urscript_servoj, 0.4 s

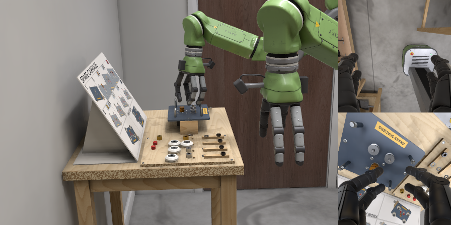R joints 12 -3 53 63 137 134 -2, 544 -264 932, 14 9 -99, -54 84 1, 39, tips 18 -28 147, 18 28 147, -18 27 146, -18 -27 146. L joints 29 -38 95 60 71 -161 133, 385 363 1010, 0 0 -100, 0 -100 0, 126, tips 18 74 147, 18 -74 147, -18 -74 147, -18 74 147. Torso joints 759. Base. Camera 584 1164 1336, 2 -95 -30, -100 -1 -5
servoj([0.2079, -0.0537, 0.9253, 1.0924, 2.3983, 2.3419, -0.0371]) # right
rq_move(176) # right
set_thumb([0.018, -0.028, 0.147]) # right
set_index([0.018, 0.028, 0.147]) # right
set_middle([-0.018, 0.027, 0.146]) # right
set_ring([-0.018, -0.027, 0.146]) # right
servoj([0.4990, -0.6582, 1.6637, 1.0432, 1.2475, -2.8109, 2.3193]) # left
rq_move(0) # left
set_thumb([0.018, 0.074, 0.147]) # left
set_index([0.018, -0.074, 0.147]) # left
set_middle([-0.018, -0.074, 0.147]) # left
set_ring([-0.018, 0.074, 0.147]) # left
set_torso([0.759])
set_base([0.000, 0.000, 0.0000])

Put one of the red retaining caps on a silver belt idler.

servoj([0.1215, 0.0746, 0.9114, 0.9279, 2.1767, 2.4706, 0.1575]) # right
rq_move(175) # right
set_index([0.018, 0.027, 0.147]) # right
servoj([0.5008, -0.6642, 1.6669, 1.0472, 1.2492, -2.8116, 2.3187]) # left
